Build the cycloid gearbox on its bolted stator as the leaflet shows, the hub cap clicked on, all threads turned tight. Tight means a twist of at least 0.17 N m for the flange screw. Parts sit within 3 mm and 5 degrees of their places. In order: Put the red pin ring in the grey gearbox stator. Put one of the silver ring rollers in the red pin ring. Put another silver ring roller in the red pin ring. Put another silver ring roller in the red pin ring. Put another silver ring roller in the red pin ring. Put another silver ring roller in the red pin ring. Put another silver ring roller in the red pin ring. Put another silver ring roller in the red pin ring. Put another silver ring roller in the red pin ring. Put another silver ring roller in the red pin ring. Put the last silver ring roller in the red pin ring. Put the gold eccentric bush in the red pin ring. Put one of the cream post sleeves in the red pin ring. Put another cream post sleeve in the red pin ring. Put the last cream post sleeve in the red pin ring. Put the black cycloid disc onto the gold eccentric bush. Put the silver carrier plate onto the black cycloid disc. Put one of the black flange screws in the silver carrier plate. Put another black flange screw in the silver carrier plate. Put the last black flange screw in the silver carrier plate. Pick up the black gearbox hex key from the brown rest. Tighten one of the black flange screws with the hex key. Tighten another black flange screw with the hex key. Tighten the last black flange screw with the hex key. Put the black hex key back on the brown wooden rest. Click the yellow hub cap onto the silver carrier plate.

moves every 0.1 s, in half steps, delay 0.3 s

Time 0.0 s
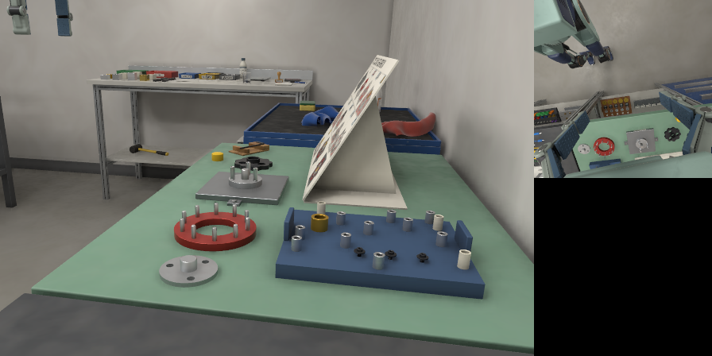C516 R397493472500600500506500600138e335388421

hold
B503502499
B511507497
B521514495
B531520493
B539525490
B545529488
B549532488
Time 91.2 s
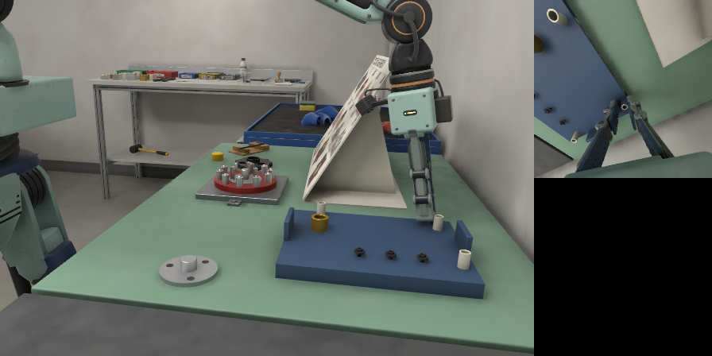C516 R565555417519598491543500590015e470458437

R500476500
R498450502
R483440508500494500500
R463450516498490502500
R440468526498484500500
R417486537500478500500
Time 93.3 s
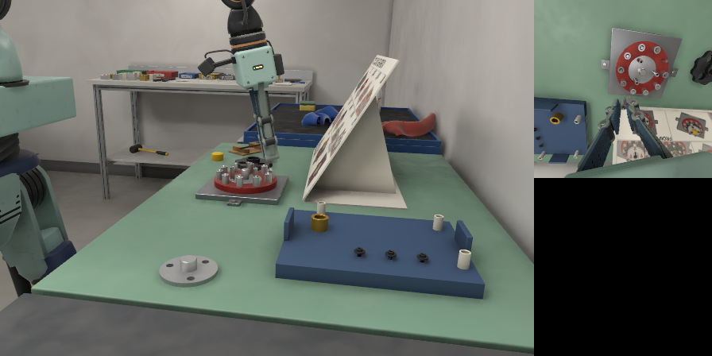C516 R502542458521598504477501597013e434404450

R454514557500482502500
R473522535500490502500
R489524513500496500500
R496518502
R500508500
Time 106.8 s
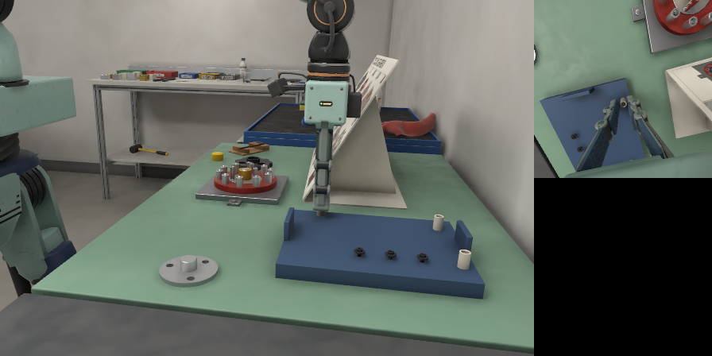C516 R525553422500600500516500599016e458428436

hold
R500474500
R498448504500502500500
R488442519500506500500
R476452537500512500500
R460470560500522502500
R448488580500528502500
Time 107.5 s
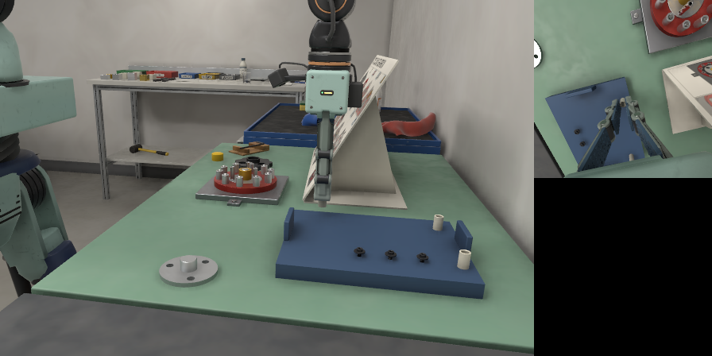C516 R525548422501600500516500599013e455425436

R445498588498530500500
R443500588498532500500
R443500588500532502500
R443500588502530502500
R446502580500528502500
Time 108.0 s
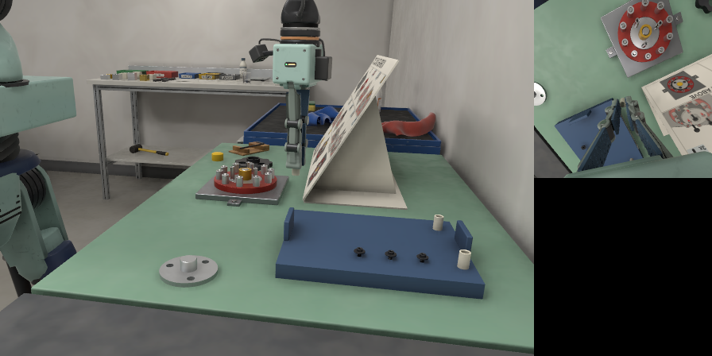C516 R513541440501600500537500593013e446414447

R454506565500524500500
R472514543500514502500
R488518519500506502500
R497516506
R498508502
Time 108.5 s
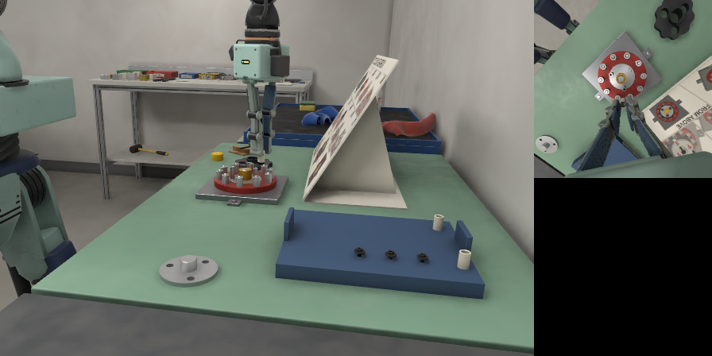C516 R500541460500600500559500581013e437408460

R500504500502500500500
hold
R500502500
hold
hold
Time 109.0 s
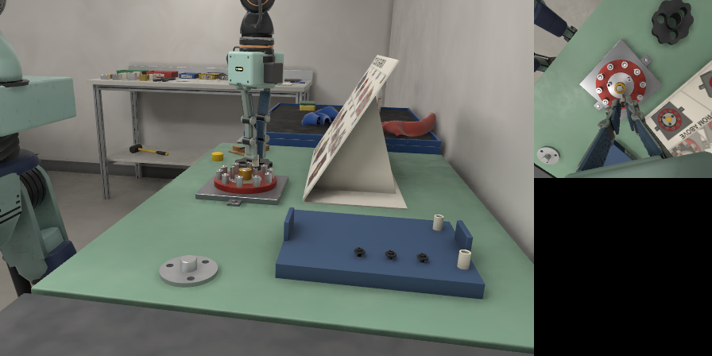C516 R497544465500600500563500578013e438410462

hold
R500502502
R500504502
R502518502
R500532500
R500536500
R500528500
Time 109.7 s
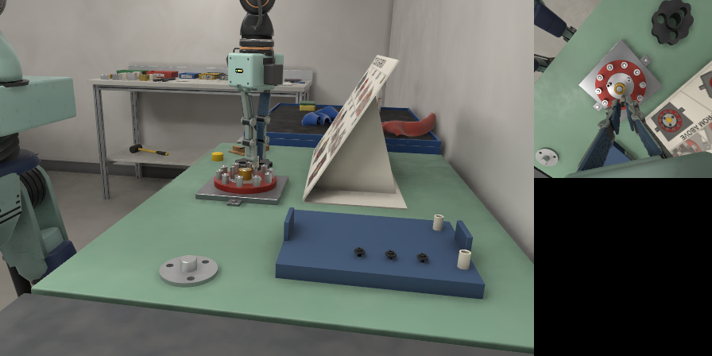C516 R497545465500600500563500578013e438410462

R500514500
hold
hold
R500500500500502500505
hold
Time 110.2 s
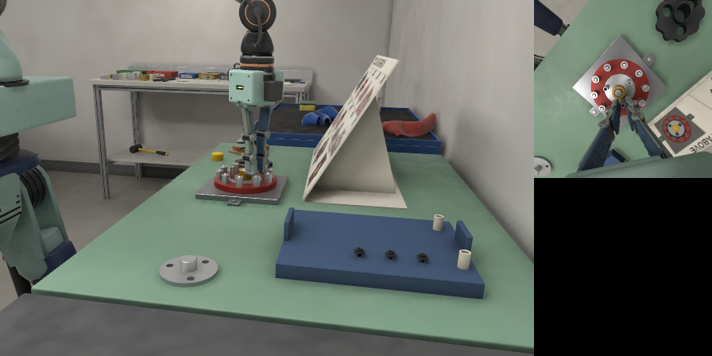C516 R497552465500600500563500578013e443414463

hold
hold
R502488498
R503464494
R516456478498498498504
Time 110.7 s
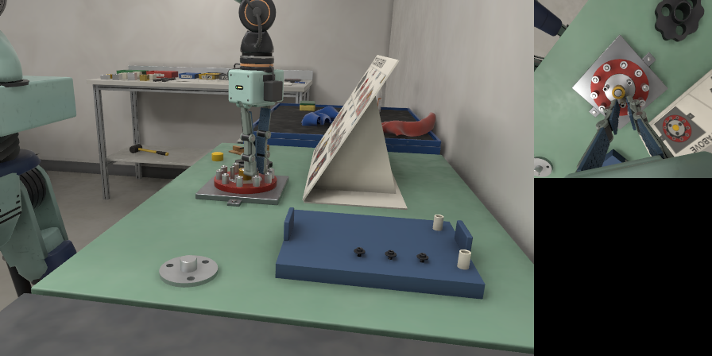C516 R497552465500600500564500577018e442414463

R537468452496498496500
R555482428495500494500
R562494417495500492500
R564498417495500492500
R568500423493500493500e532528481
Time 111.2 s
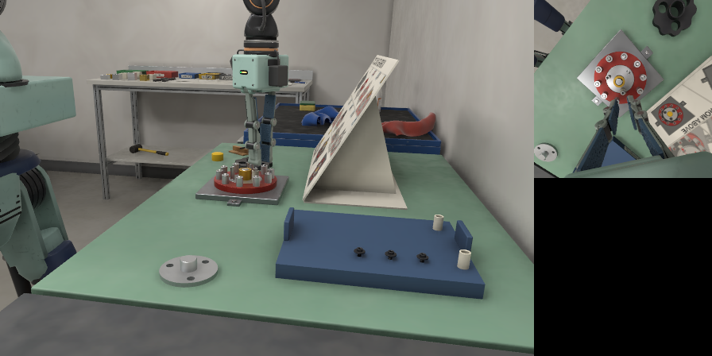C516 R501545460501600499563500578022e440411460

R573500424493500493500e534532482
R577500428493500493500
R582500433493500493500
R586500439495502490500
R589500445495500490500
